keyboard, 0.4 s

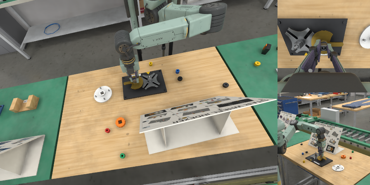R -111 594 425, 0 100 0, -99 0 -13, 18. Base. Camera 674, -12 86 49, 99 14 0

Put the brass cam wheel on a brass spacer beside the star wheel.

> a1 f13 x18
